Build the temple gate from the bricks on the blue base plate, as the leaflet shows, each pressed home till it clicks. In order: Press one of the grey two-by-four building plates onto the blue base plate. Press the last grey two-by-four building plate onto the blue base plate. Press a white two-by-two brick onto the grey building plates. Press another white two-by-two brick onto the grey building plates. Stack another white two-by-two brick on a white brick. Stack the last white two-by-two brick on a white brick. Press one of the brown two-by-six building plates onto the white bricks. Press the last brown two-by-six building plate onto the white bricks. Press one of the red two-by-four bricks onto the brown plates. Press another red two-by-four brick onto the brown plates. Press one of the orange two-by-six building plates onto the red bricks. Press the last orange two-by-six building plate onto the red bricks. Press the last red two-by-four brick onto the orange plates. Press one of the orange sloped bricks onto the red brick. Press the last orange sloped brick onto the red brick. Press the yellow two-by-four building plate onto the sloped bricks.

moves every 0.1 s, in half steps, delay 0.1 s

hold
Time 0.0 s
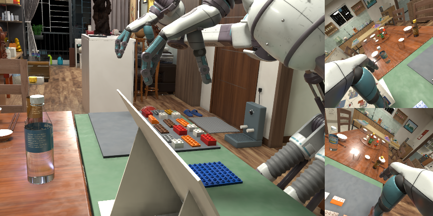C515 R473531569500600501402501481119t521486652i530630654m506630655e519514682 L507532436501600500598499518119t522514652i530370654m506370654e612538383

hold
Li501500500m501500500
Li503500500m502500500
Li503500500m503500500
hold
hold
Li501500500
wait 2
R500498500
R500496500 L500502500
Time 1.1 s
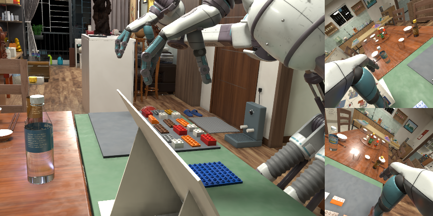C515 R473531570500600501402501481119t521486652i530630654m506630655e519514682 L507532436501600500598499518119t522514652i534371654m509370654e612538383

R500492500e497510494 Le506494500
R500486500e497512491 Le508490500
R500482500e497506491 Le511488500
R500480500e499498493 Le513486501
R501478499e499494493 L500502500e516484502
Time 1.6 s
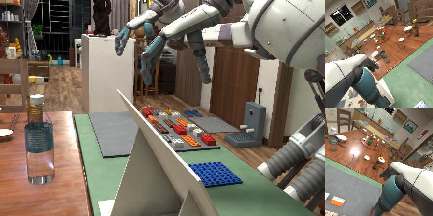C515 R473528570500600500402500481119t521486652i530630654m506630655e518516680 L507532436501600500598499519119t522514652i534371654m509370654e613536383

R501472499e500488492 Le517480503
R500470500e501484493 Le518478502
R499466501e501480493 Le520476503
R500464500e501478493 Le520474503
R501458499e501472493 Le521472502
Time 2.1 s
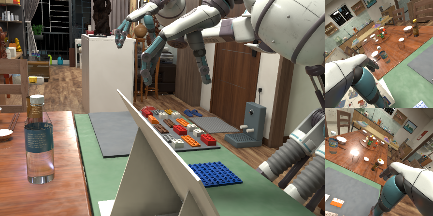C515 R473521570500600501402501481119t521486652i530630654m506630655e518512678 L508532436501600500598499518119t522514652i534371654m509370654e617531384

R501458499e501472493 L500502500e523470503
R500456500e503468494 Le523468503
R499454501e503466494 Le521468504
R500454500e504466493 L500502500e521470504
R500452500500500503500e504464493 Le521468507
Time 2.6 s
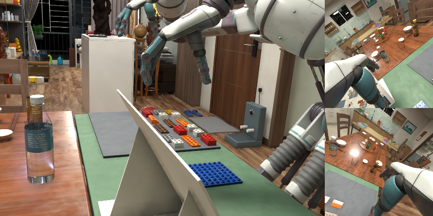C515 R473509570500600500402500481119t521486652i530630654m506630655e519504677 L507532436501600500598499518119t522514652i534371654m509370654e623523385

R500450500e506462494 L500502500e521466507
R500450500e506462494 Le520468506
R501452499e504462493 Le518470507
R501458499e509462494 Le517470509
R500456500e511460494 Le517468509
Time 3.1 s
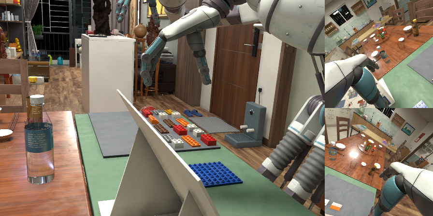C515 R473496569499600500402499481119t521486652i530630654m506630655e520495675 L508532436501600500598499518119t522514652i534371654m509370654e628515386

R500458500e514458497 Le517468511
R500458500e517458497 Le517468511
R500458500e518456499 Le517468511
R501460501e520458497 L500500500e515470513
R501466501e523460497 Le514472514
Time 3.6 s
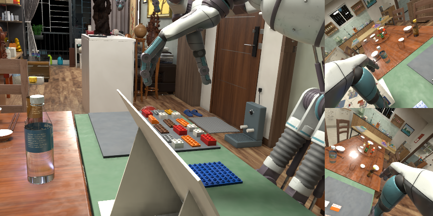C515 R473485569499600500402499481119t521486652i530630654m506630655e523483674 L508532436501600500598499519119t522514652i534371654m509370654e632507389

R500468500e525460497 Le515472516
R500472500e523466497 Le513478513
R500476500e518476496 L500498500e508484511
R500484500e513486493 Le507488510
R499480499e510486493 Le507488507
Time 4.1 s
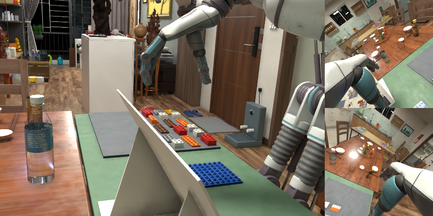C515 R473477570500600501402500481119t521486652i530630654m506630655e529475673 L508533436501600500598499518119t522514652i534371654m509370654e635501393

R499484499500500500500e510490493 L500496500
Re507500493
L499494499
R499502501501500499500
R499500501
